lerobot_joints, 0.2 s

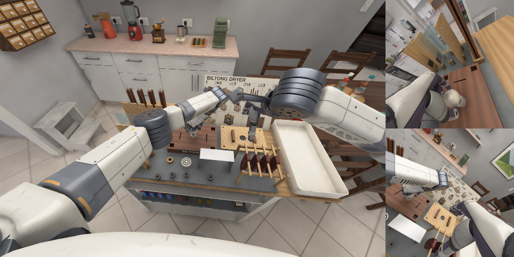R joints 72 45 -60 132 54 -103 73, 467 -140 337, 0 0 -100, 100 0 0, 96, tips 15 -12 123, 21 106 124, 4 106 125, -13 107 122, -28 104 102. L joints 70 -10 -79 32 49 -113 150, 607 57 119, 0 0 -100, 35 -94 0, 31, tips 15 -15 125, 15 -79 126, 6 -44 74, -10 -40 66, -22 -39 59. Torso joints 864. Base. Head 6 50. Camera 127 9 692, 64 7 -76, 11 -99 0
{"right_j1.pos": 72.5, "right_j2.pos": 44.6, "right_j3.pos": -60.5, "right_j4.pos": 132.2, "right_j5.pos": 53.9, "right_j6.pos": -103.4, "right_j7.pos": 73.0, "right_grip.pos": 100, "right_thumb_x.pos": 15.0, "right_thumb_y.pos": -12.1, "right_thumb_z.pos": 123.1, "right_index_x.pos": 21.1, "right_index_y.pos": 105.7, "right_index_z.pos": 124.2, "right_middle_x.pos": 4.0, "right_middle_y.pos": 106.4, "right_middle_z.pos": 125.3, "right_ring_x.pos": -12.5, "right_ring_y.pos": 106.7, "right_ring_z.pos": 121.6, "right_little_x.pos": -28.1, "right_little_y.pos": 104.4, "right_little_z.pos": 102.2, "left_j1.pos": 69.8, "left_j2.pos": -9.7, "left_j3.pos": -78.6, "left_j4.pos": 31.7, "left_j5.pos": 49.5, "left_j6.pos": -113.3, "left_j7.pos": 149.7, "left_grip.pos": 33, "left_thumb_x.pos": 15.5, "left_thumb_y.pos": -15.0, "left_thumb_z.pos": 124.6, "left_index_x.pos": 14.9, "left_index_y.pos": -79.2, "left_index_z.pos": 125.6, "left_middle_x.pos": 6.2, "left_middle_y.pos": -43.5, "left_middle_z.pos": 73.9, "left_ring_x.pos": -9.7, "left_ring_y.pos": -40.3, "left_ring_z.pos": 65.8, "left_little_x.pos": -21.6, "left_little_y.pos": -39.4, "left_little_z.pos": 59.4, "t1.pos": 864.2, "forward.pos": 0.0, "left.pos": 0.0, "turn_left.pos": 0.0, "pan.pos": 6.1, "tilt.pos": 49.7}

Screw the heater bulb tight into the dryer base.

{"right_j1.pos": 72.5, "right_j2.pos": 44.6, "right_j3.pos": -60.5, "right_j4.pos": 132.2, "right_j5.pos": 53.9, "right_j6.pos": -103.5, "right_j7.pos": 73.0, "right_grip.pos": 100, "right_thumb_x.pos": 14.9, "right_thumb_y.pos": -12.0, "right_thumb_z.pos": 123.1, "right_index_x.pos": 21.1, "right_index_y.pos": 105.6, "right_index_z.pos": 124.3, "right_middle_x.pos": 3.9, "right_middle_y.pos": 106.3, "right_middle_z.pos": 125.3, "right_ring_x.pos": -12.6, "right_ring_y.pos": 106.7, "right_ring_z.pos": 121.6, "right_little_x.pos": -28.1, "right_little_y.pos": 104.4, "right_little_z.pos": 102.2, "left_j1.pos": 69.7, "left_j2.pos": -9.5, "left_j3.pos": -78.6, "left_j4.pos": 32.1, "left_j5.pos": 49.4, "left_j6.pos": -113.3, "left_j7.pos": 149.7, "left_grip.pos": 33, "left_thumb_x.pos": 15.6, "left_thumb_y.pos": -15.2, "left_thumb_z.pos": 124.5, "left_index_x.pos": 14.9, "left_index_y.pos": -79.1, "left_index_z.pos": 125.6, "left_middle_x.pos": 6.2, "left_middle_y.pos": -43.4, "left_middle_z.pos": 73.2, "left_ring_x.pos": -9.7, "left_ring_y.pos": -40.2, "left_ring_z.pos": 65.4, "left_little_x.pos": -21.5, "left_little_y.pos": -39.4, "left_little_z.pos": 59.4, "t1.pos": 864.1, "forward.pos": 0.0, "left.pos": 0.0, "turn_left.pos": 0.0, "pan.pos": 6.2, "tilt.pos": 49.6}
